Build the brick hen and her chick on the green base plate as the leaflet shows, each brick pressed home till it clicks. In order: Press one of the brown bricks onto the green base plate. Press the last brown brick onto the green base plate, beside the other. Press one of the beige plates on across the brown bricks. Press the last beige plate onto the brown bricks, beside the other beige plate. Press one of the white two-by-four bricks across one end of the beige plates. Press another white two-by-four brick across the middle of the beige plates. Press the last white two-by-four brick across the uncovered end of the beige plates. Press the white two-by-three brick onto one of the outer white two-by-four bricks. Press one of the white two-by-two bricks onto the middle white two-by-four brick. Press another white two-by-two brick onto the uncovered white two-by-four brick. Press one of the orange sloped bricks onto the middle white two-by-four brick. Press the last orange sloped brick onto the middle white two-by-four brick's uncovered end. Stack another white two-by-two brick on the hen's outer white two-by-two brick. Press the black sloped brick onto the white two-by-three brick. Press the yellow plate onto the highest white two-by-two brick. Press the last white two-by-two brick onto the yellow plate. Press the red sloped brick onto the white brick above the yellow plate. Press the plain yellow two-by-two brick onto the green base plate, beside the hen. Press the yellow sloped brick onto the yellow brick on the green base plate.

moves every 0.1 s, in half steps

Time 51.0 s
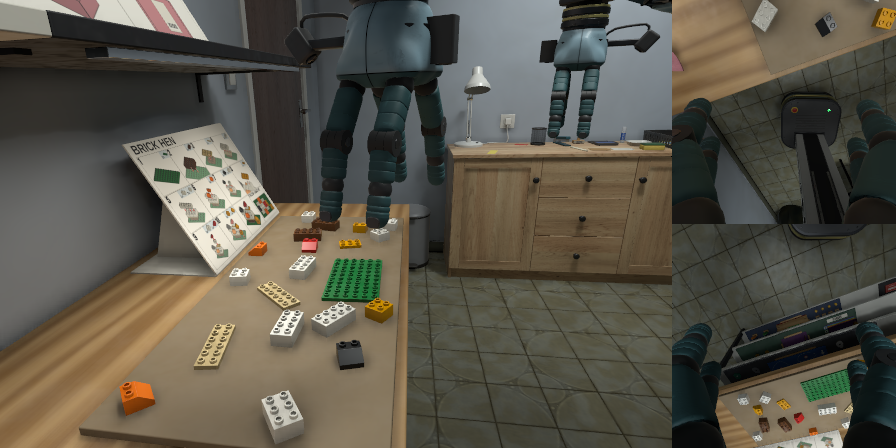C519 R591520412500600500449500414112t519434631i519566631m481566631r481434631e663479431 L510522332500600500551500586112t519566631i519434631m481434631r481566631e540479262

R502498499 L502500499
R502500499 L512502497500512500500
R504502499501498502500 L530506494499528498500
R507506503503498505500 L548508492498552497500
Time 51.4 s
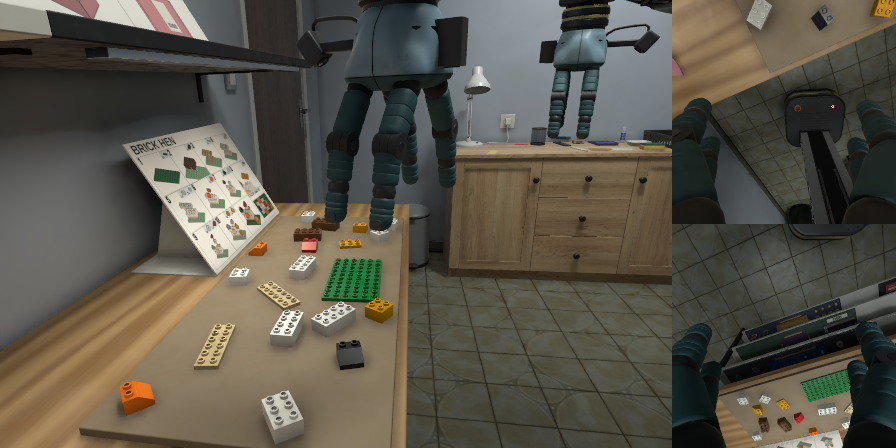C519 R591521412500600500450500414112t519434631i519566631m481566631r481434631e664479431 L513523332500600500559500581112t519566631i519434631m481434631r481566631e540479261

R511510505506496508500 L561510491495574496500
R513512508507492514500 L567512492495594496500
R514516510511488519500 L570514489492608496500
R516518513514486524500 L569514492492618496500e498506497
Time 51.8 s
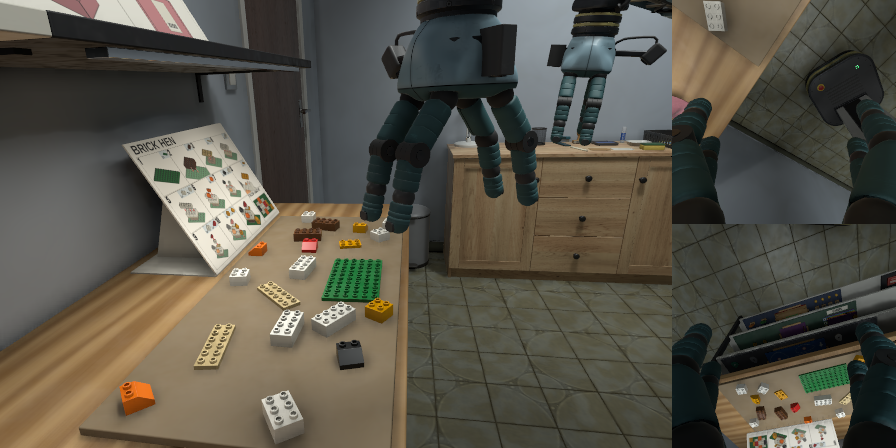C519 R592523414490599505454500411112t519434631i519566631m481566631r481434631e669483432 L524525330501600495594501535112t519566631i519434631m481434631r481566631e539481259

R517522515516484531500 L568514491491622497500e499502498
R519522514515482533500 L567514492490622499500e500502500
R519524514514482536500 L567514489491622501500e498504501
R519522514513482534500 L567514489489622502500e498506497
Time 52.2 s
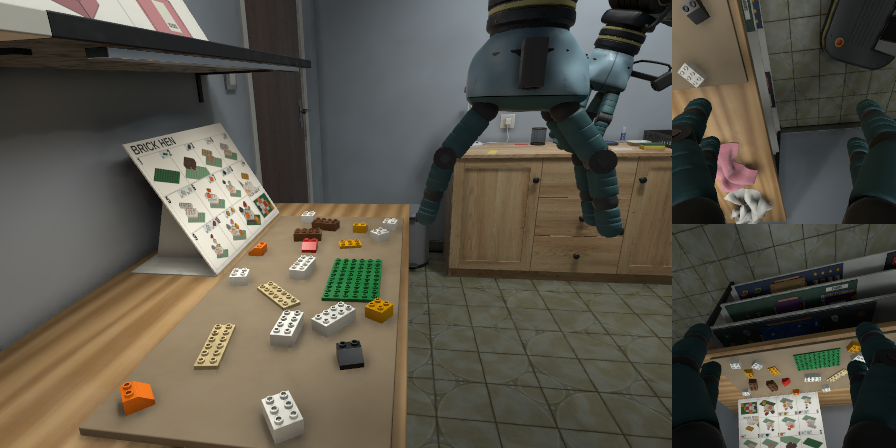C519 R595527417469595511464500407112t519434631i519566631m481566631r481434631e681492433 L536528329495599491592501462112t519566631i519434631m481434631r481566631e539481258

R518520512513484530500 L568514491492620503500e498506497
R515518512509488525500 L568514491493612504500e498506497
R514518510508490519500 L565514490495600503500e499504496
R510514508504494514500 L560512489495582503500
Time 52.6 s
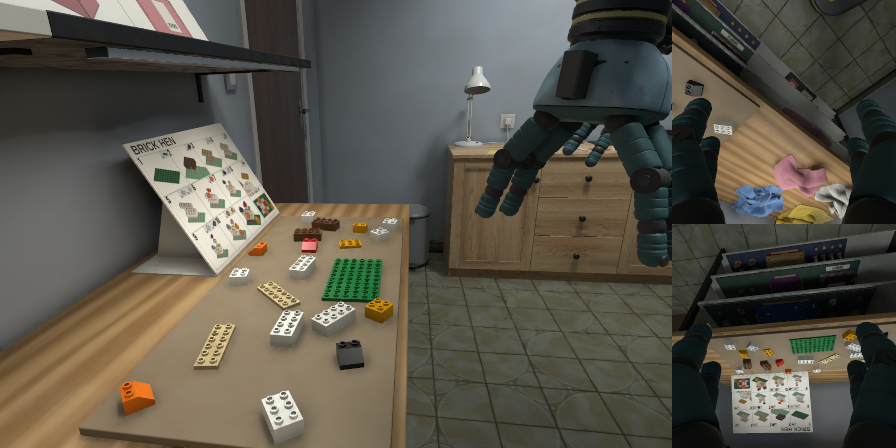C519 R597531419455588513471500404112t519434631i519566631m481566631r481434631e692503430 L547530328486599493548501412112t519566631i519434631m481434631r481566631e539482257

R508510504503496508500 L555512489497566502500
R504504502501498504500 L542508491498544501500
hold
L508500497500508500500
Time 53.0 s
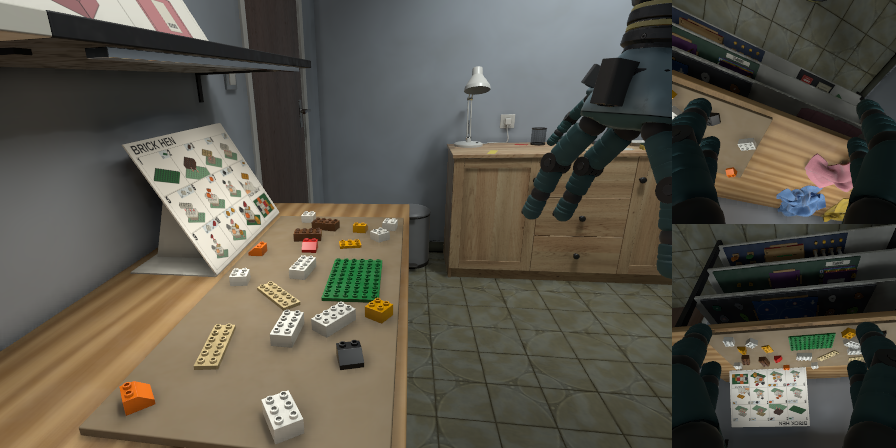C519 R598532420452587513473500404112t519434631i519566631m481566631r481434631e695507429 L554532327483598496525500403112t519566631i519434631m481434631r481566631e539482257

L501500497
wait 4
R502498496 L502498496
hold
hold
R502498496
hold
L501500497
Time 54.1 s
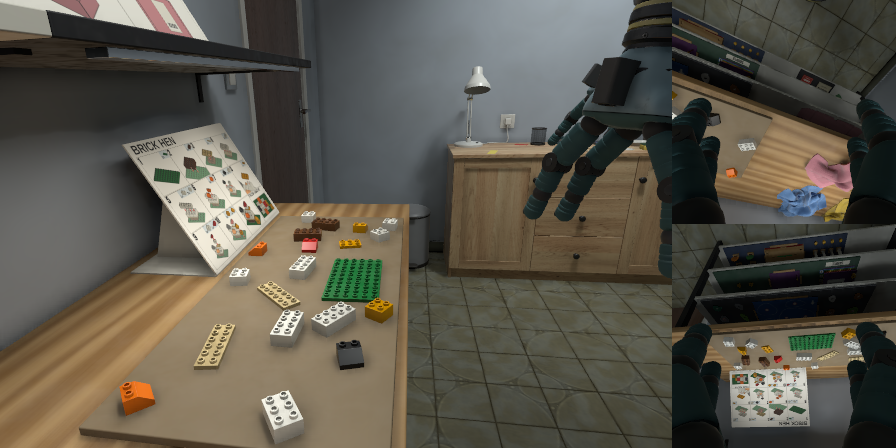C519 R598532420452587513473500404112t519434631i519566631m481566631r481434631e695507429 L554532327483598496524500403112t519566631i519434631m481434631r481566631e539482257

hold
B504496502
B511490507
B518483512
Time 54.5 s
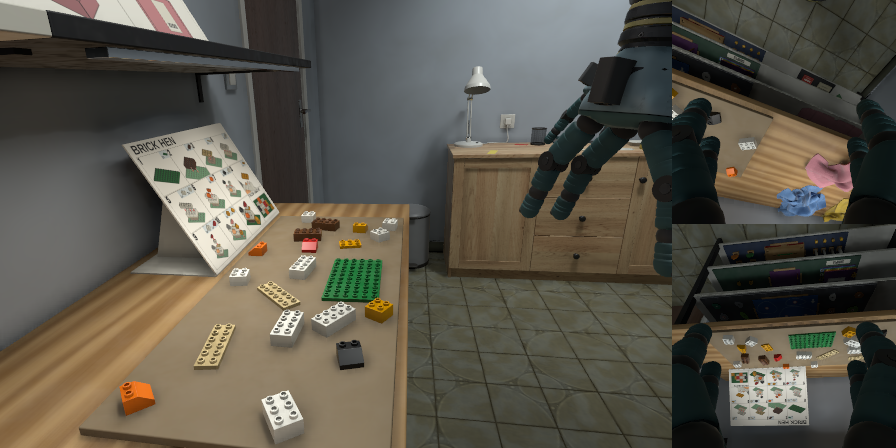C519 R596531422452587513474500403112t519434631i519566631m481566631r481434631e693507432 L553531328483598496526501403112t519566631i519434631m481434631r481566631e539482258

R497504507500500500500 B525477515
R499502506 B532471519
B538466523
B542461526
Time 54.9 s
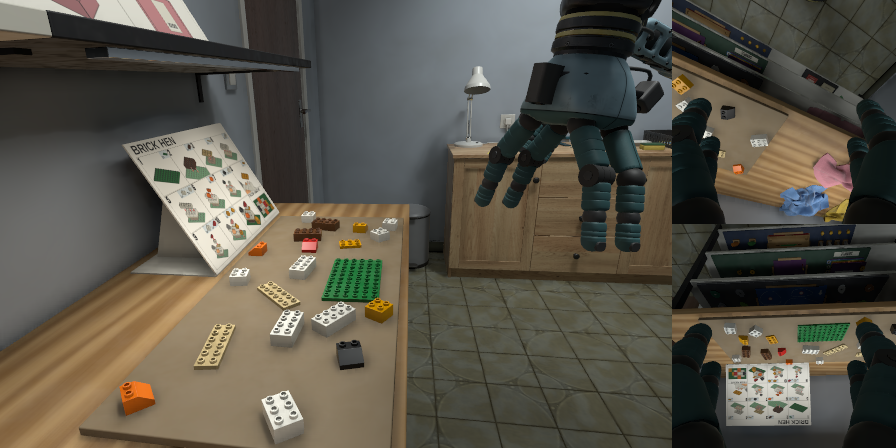C519 R583531437451587510480500402112t519434631i519566631m481566631r481434631e681507450 L546532341483598495531500405112t519566631i519434631m481434631r481566631e537482268

B546457528
B550455530
B552454532
B553453532
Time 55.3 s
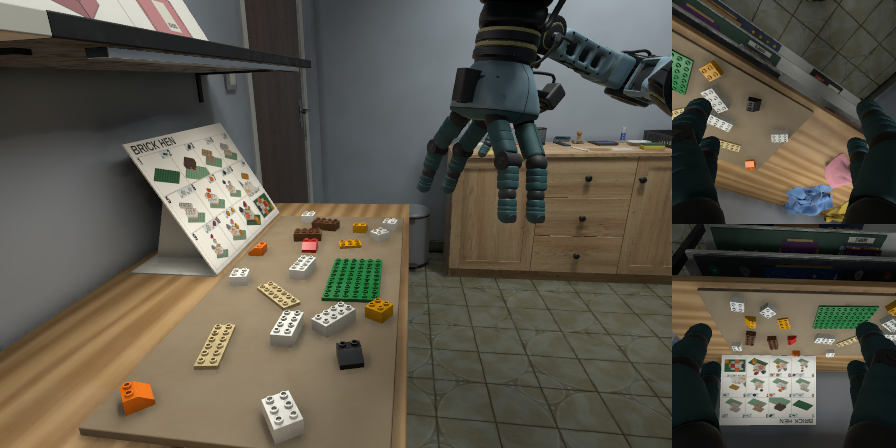C519 R563532458450587506488500401112t519434631i519566631m481566631r481434631e661507479 L534532359484598493540500408112t519566631i519434631m481434631r481566631e532482285

B553452532
B552453532
B550455531
B547458528
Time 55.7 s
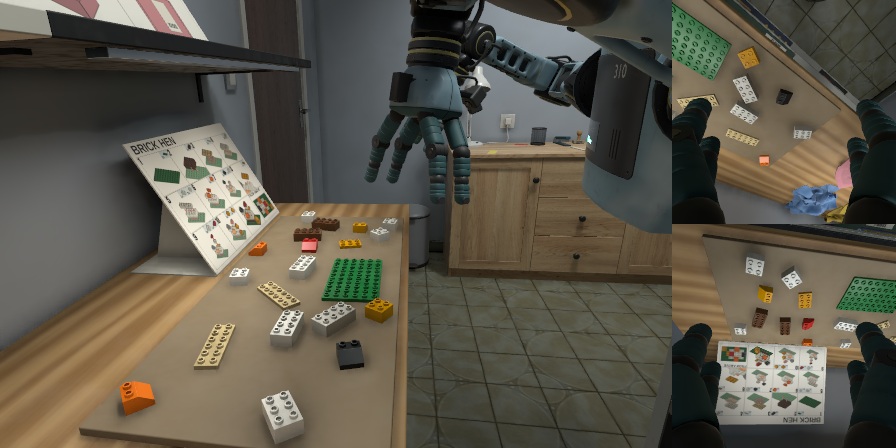C519 R540532477450587501498500400112t519434631i519566631m481566631r481434631e636507507 L521532376485598492548500412112t519566631i519434631m481434631r481566631e525482302

B542462526
B537466523
B531471519
B525477515
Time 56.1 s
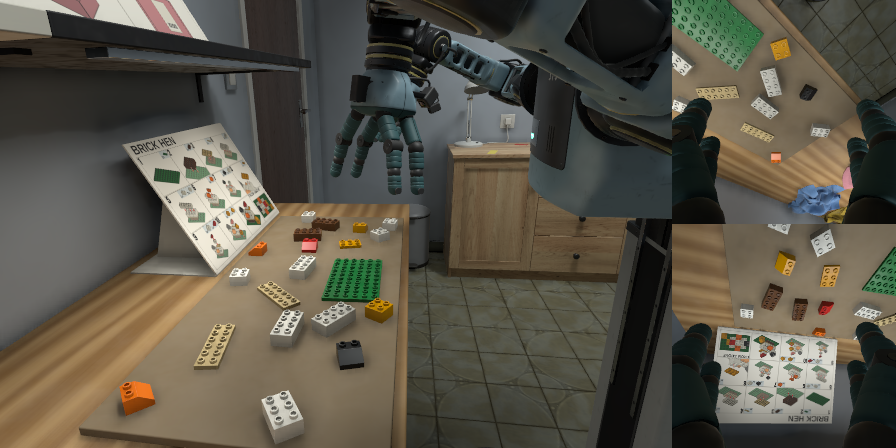C519 R524532489450587498504500400112t519434631i519566631m481566631r481434631e615507527 L511532387485598491553500415112t519566631i519434631m481434631r481566631e520482314

B518483511
B511490507
hold
hold
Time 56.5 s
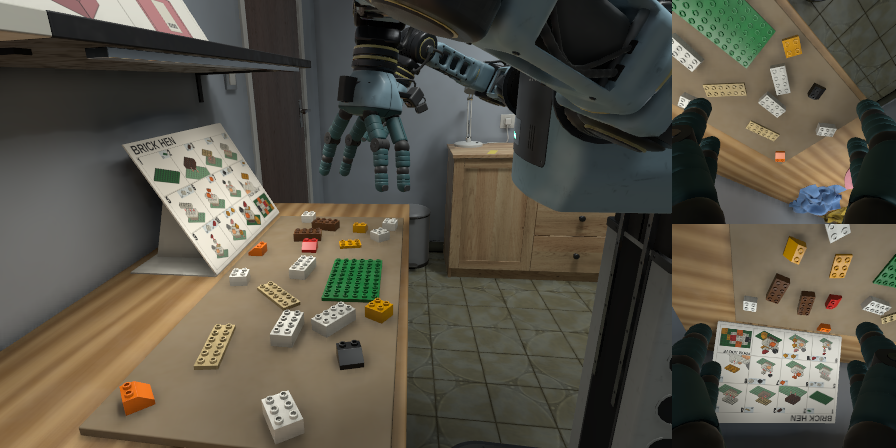C519 R519532492450587497506500400112t519434631i519566631m481566631r481434631e608507533 L508532390485598490555500416112t519566631i519434631m481434631r481566631e517482318

hold
hold
hold
hold
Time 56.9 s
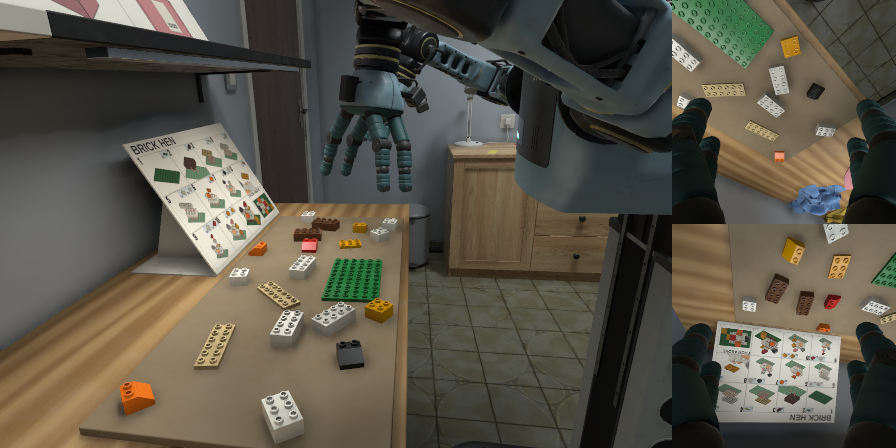C519 R519532492450587497506500400112t519434631i519566631m481566631r481434631e609507532 L508532390485598490555500416112t519566631i519434631m481434631r481566631e517482318

hold
hold
hold
R502506499e498506501 L502506499e500508500
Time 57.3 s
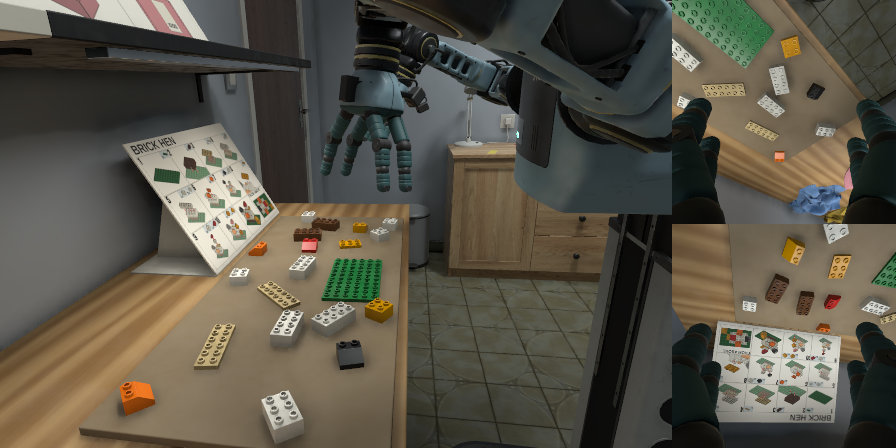C519 R519531492450587497506500400112t519434631i519566631m481566631r481434631e609507532 L508532390485598490555500416112t519566631i519434631m481434631r481566631e517482318

R502520499e498520501 L502522499e500522500
R502540499e498538501 L502540499e498540501
R501552497e500548500 L501552497e498550501
R501554497e500552500 L501554497e498554501
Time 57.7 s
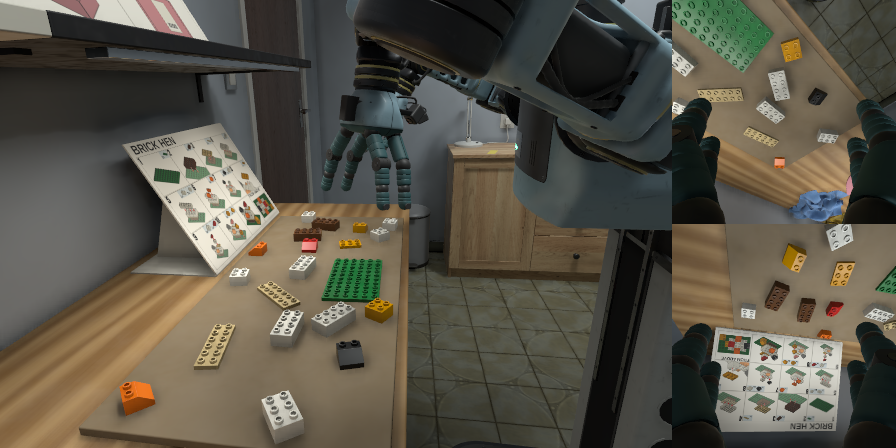C519 R519539492450587497506500400112t519434631i519566631m481566631r481434631e609512532 L508539390485598490555500416112t519566631i519434631m481434631r481566631e517488319

R502546499e498548501 L502548499e500550500
R503530498e497536499 L502530499e501536502
hold
hold
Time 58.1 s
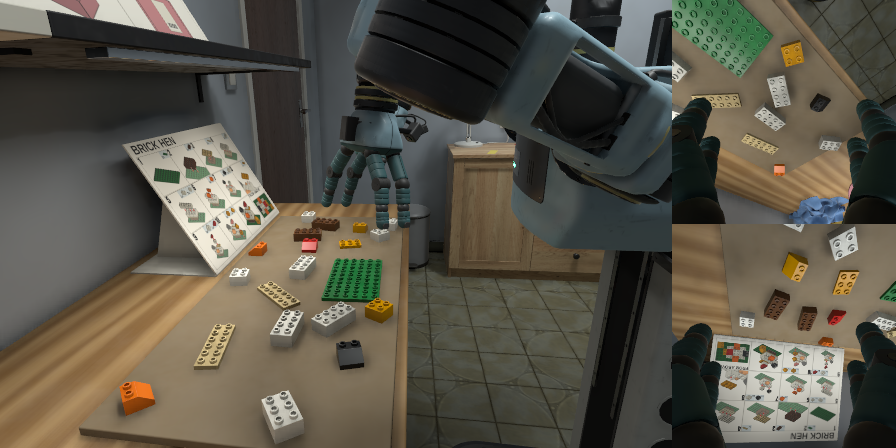C519 R519544492450587497506500400112t519434631i519566631m481566631r481434631e609519532 L508544390485598490555500416112t519566631i519434631m481434631r481566631e517495319

R502498499 L503500498
hold
hold
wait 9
R498500497t500501500i500499500m500499500r500501500 Lt500499500i500501500m500501500r500499500
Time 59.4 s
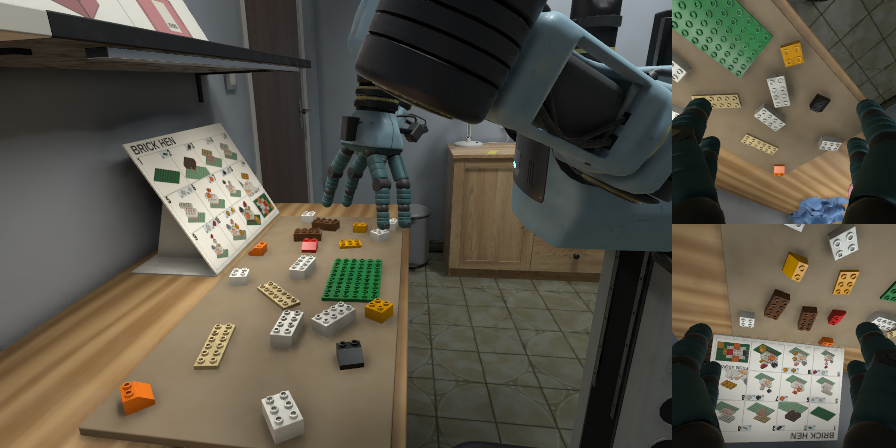C519 R519544492450587497506500400112t519434631i519566631m481566631r481434631e609519532 L508544390485598490555500416112t519566631i519434631m481434631r481566631e517495319

R483504489499500496500t500512500i500488500m500488500r500512500 Lt500488500i500512500m500512500r500488500
R465512483501502490500
R442528474502504482500t500511500i500489500m500489500r500511500 Lt500489500i500511500m500511500r500489500
R424544469502506474500t500510499i500490499m500490499r500510499 Lt500489500i500511500m500511500r500489500
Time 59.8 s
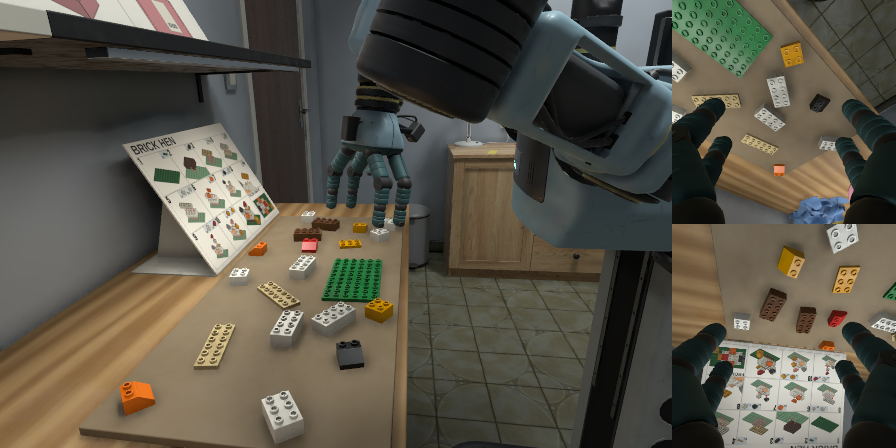C519 R512547489457590498504500400091t519447631i519554632m481554632r481446632e601513533 L508544390485598490555500416091t519553631i519446631m481446631r481554631e517495319

R411562463500508464500t500511500i500489500m500490500r500511500 Lt500489498i500511500m500511500r500489500
R403576459499510455500t500511500i500489500m500489500r500511500e333424451 L501500497t500489494i500511496m500511496r500489496
R403584459499510452500t500512500i500489500m500489500r500511500 Lt500487486i500511490m500511490r500489490
R408582460500510457500t500512500i500489500m500489500r500511500 Lt500484483i500514484m500514484r500485484
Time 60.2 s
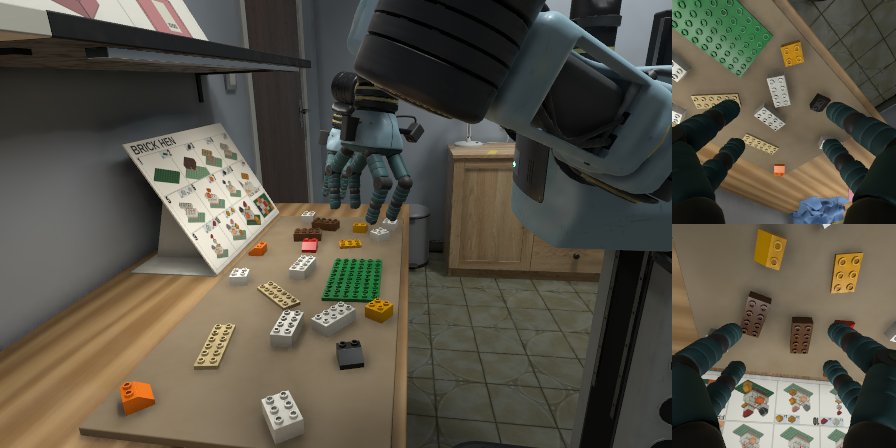C519 R496561483483599500498500400065t519461631i519542631m481542631r481458631e573499526 L508544390485598490555500416062t519537623i519459626m481459626r481541626e517495319

R421572464501508466500t500510500i500489500m500489500r500511500 Lt500487486i500515484m500515484r500485484
R434560469499506474500t500505500i500496500m500496500r500504500 Lt500498499i500508496m500508496r500492496
R448546477499504484500t500503500i500495500m500495500r500505500 Lt500489495i500520491m500520491r500480491
R462532482499502491500t500503499i500495499m500495499r500505499 Lt500498499i500502499m500502499r500498499
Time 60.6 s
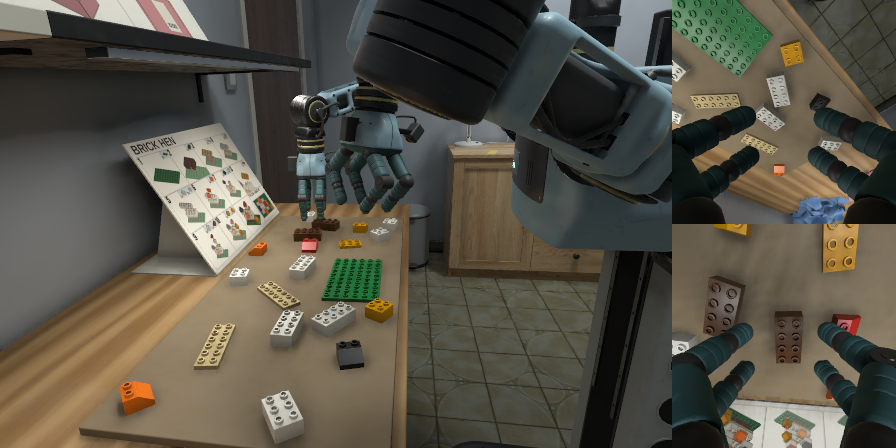C519 R485571478499600500495500400050t519468631i519534631m481534631r481466631e553501513 L508544389485598490555500416033t519525614i519476615m481476615r481524615e517495319

R477518491t500511498i500482497m500483497r500517497 Lt500487491i500517490m500517490r500483490
Rt500505499i500493499m500493499r500507499 Lt500504499i500495497m500495497r500506497
Rt500498500i500501500m500501500r500499500 Lt500497498i500505496m500505496r500492492
Rt500494501i500507501 Lt500507502i500491500m500491500r500509500
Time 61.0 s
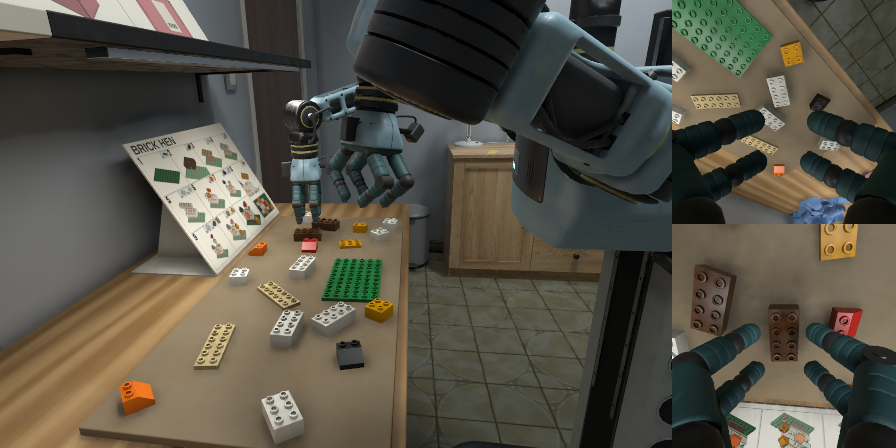C519 R483573477500600500495500400038t519472630i519527630m481527630r481473630e550502511 L508544389485598491555500416027t519523610i519479611m481479611r481519609e517495318

Li500494501m500494501r500507501
Lr500508503
hold
R500510500
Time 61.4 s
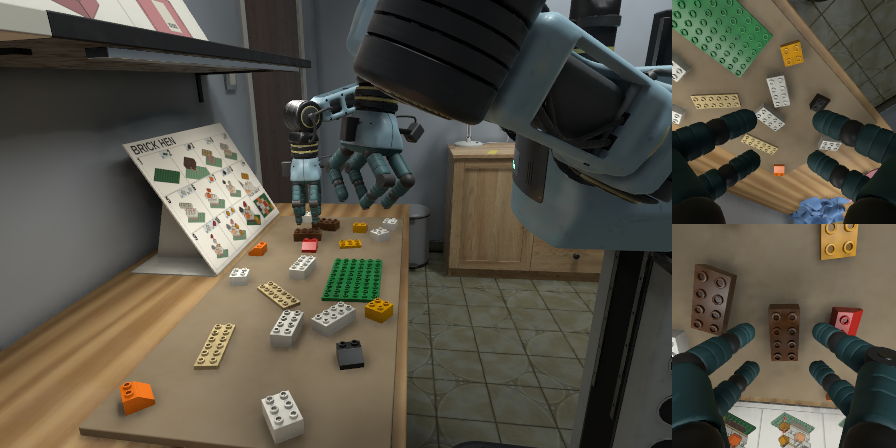C519 R483573477500600500495500400045t519469631i519531631m481531631r481470631e550502511 L508544389485598491555500416037t519527611i519474612m481474612r481527611e517495318

R496532501 Li500499500m500499500
R494550499
R494556499
R500544500
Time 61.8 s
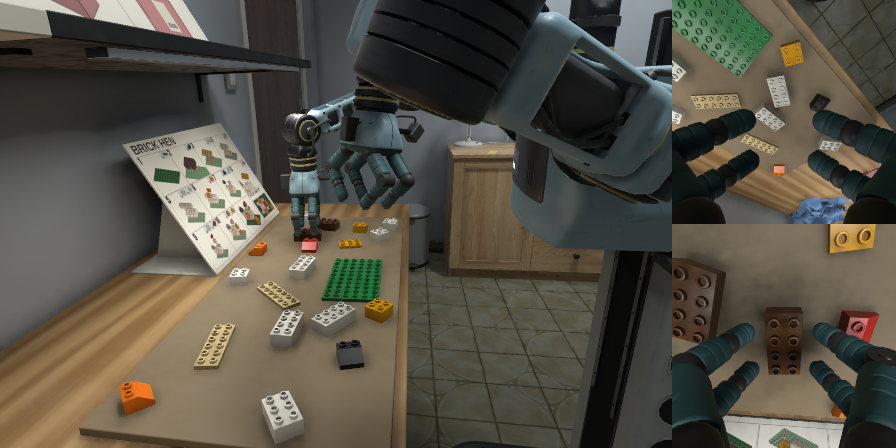C519 R481581477500600500495500400045t519469631i519531631m481531631r481470631e548505510 L508544389485598491555500416038t519527611i519473612m481473612r481527612e517495318

R503526501
R503508501
hold
hold
Rt500506500i500494500m500495500r500505500 L481504493500494500500
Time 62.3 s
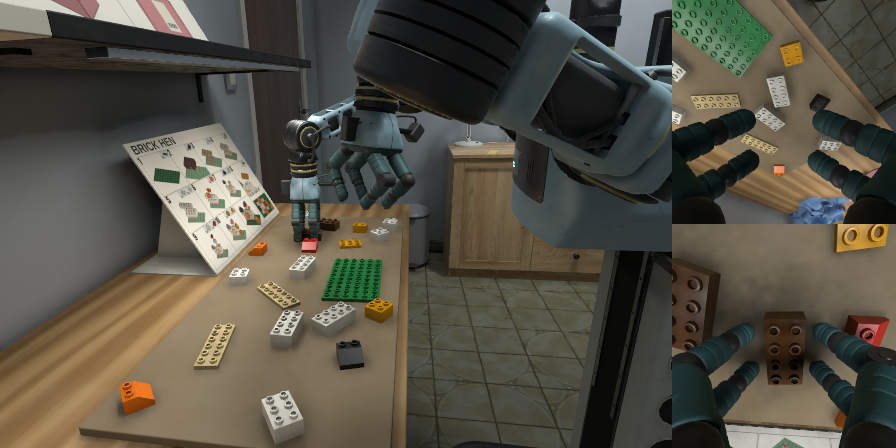C519 R481583477500600500495500400045t519469631i519531631m481531631r481470631e548507510 L508544389485598491555500416038t519527611i519473612m481473612r481527612e517495318

Rt500512500i500488500m500489500r500511500 L458510487502488499500
Rm500488500r500511500 L432524481502476496500
R502496499t500510497i500483495m500483495r500517495 L414538476504464495500
R504478495t500525488i500462479m500463480r500537480 L398556469507448493500
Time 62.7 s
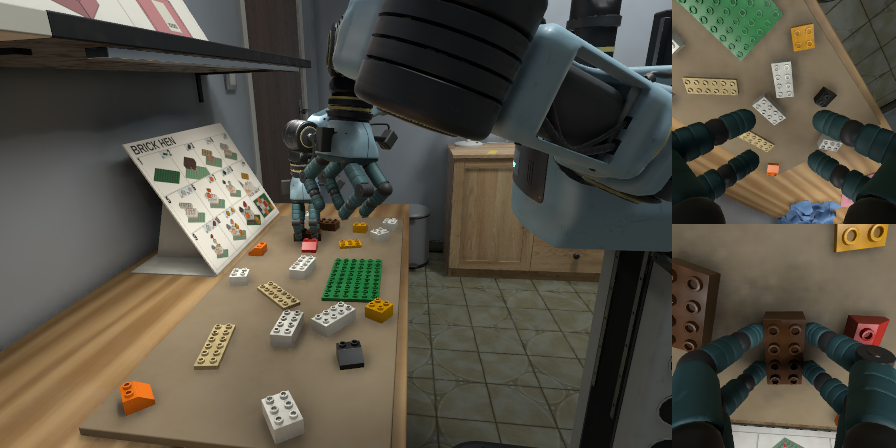C519 R481583477500600500495500400028t519478631i519522631m481522631r481478631e548507510 L498548387489599490565500424038t519527611i519473612m481473612r481527612e517498317

R507460486t500537476i500448458m500449459r500551459 L389570466508436494500
R519454456500502500500 L385580464511426495500
R533460423499504498500i500450458m500450459 L385586464512424497500e487538506
R548474391499506498500i500449457m500450458r500549459 L389584466512426497500e488534511
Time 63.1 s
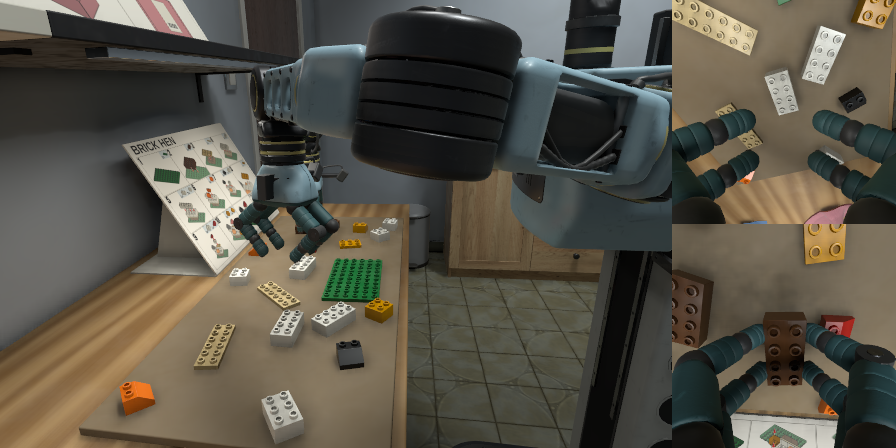C519 R484577471500600500494500400024t519481629i519521630m481521630r481480630e548503509 L478561381498600493590499456038t519527611i519473612m481473612r481527612e515506317

R554482372497506499500t500535478i500449456m500449457r500550458 L394580467512434499500
R559494362497508499500e473478456 L406568471508448502500
R561498361497508499500 L421556476507460503500
R561506364497508499500 L439542481504474502500
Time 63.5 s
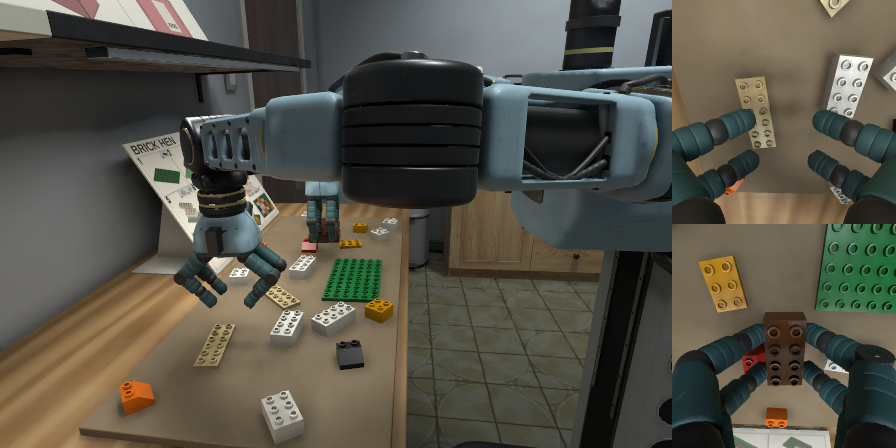C519 R494575448500600500489500401024t519481629i519521630m481521630r481480630e544499502 L461574376501600498599499489038t519527611i519473612m481473612r481527612e512511320

R559510372497506499500 L454528485504484502500
R550514387497506499500 L473514492502492503500
R542516405
R533516427 L498500501
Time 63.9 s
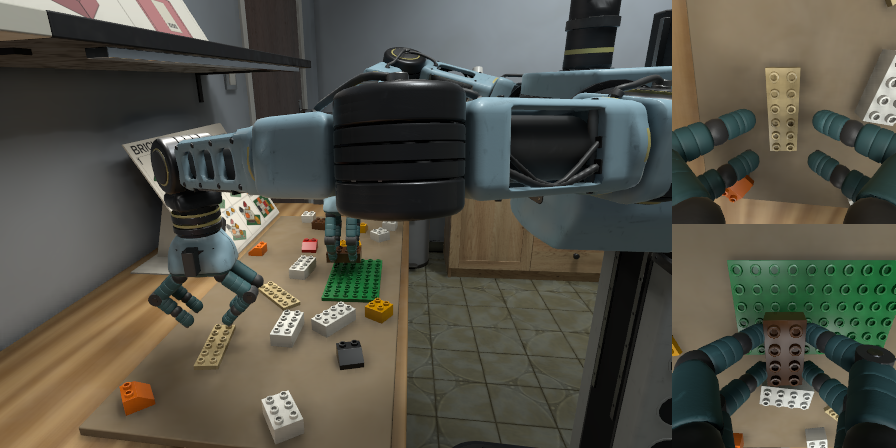C519 R502577427500600499485499401024t519481629i519521630m481521630r481480630e538498492 L455578374500600500600500497038t519527611i519473612m481473612r481527612e511513322

R527514446
R516510470
R508504487
hold
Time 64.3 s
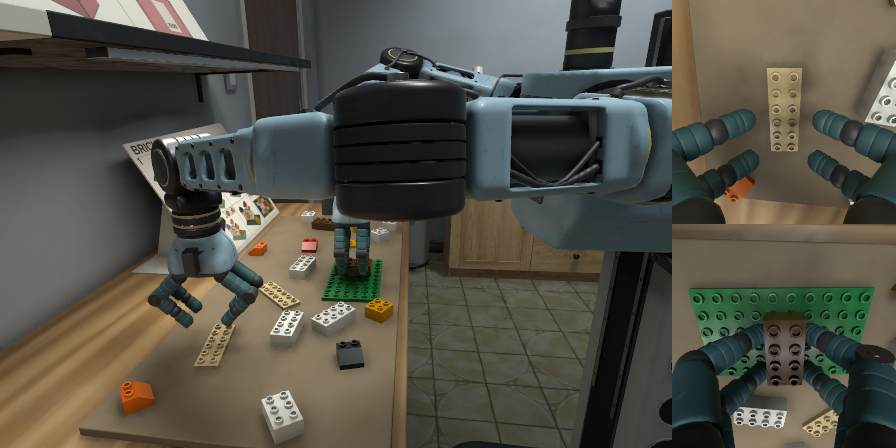C519 R506579420500600499485499401024t519481629i519521630m481521630r481480630e536498487 L454578374500600500600500497038t519527611i519473612m481473612r481527612e511513322

hold
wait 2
L502498503
R502500503 L503496505
hold
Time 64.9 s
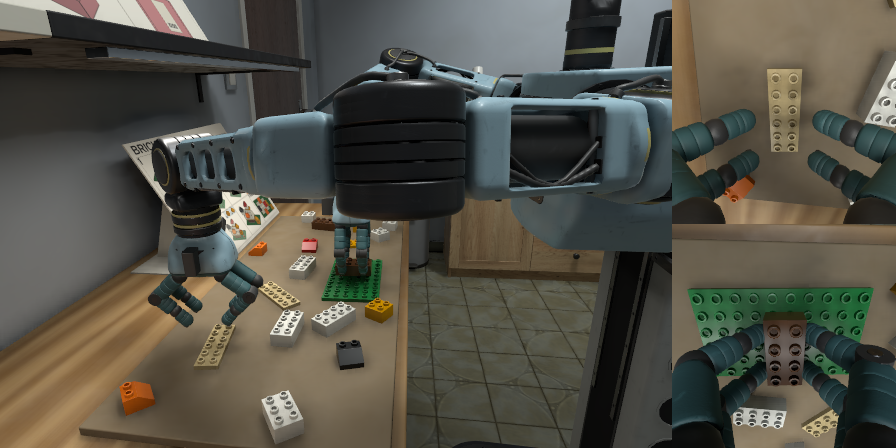C519 R506579420500600498485498401024t519481629i519521630m481521630r481480630e536498487 L454578374500600500600500497038t519527611i519473612m481473612r481527612e511513322

hold
hold
R501498502500502500500
hold
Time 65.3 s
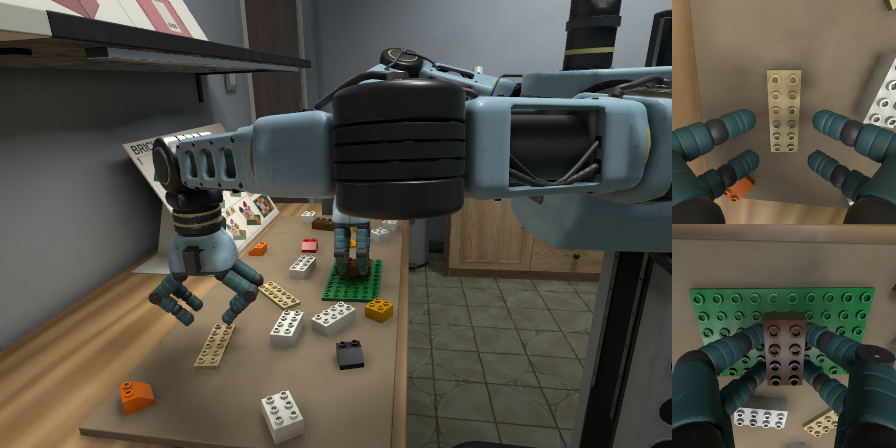C519 R506579421500600498485498401024t519481629i519521630m481521630r481480630e536499487 L455578374500600500600500497038t519527611i519473612m481473612r481527612e511513322

R501500502
R504504502499500503500
R504508502499498503500
R504508502
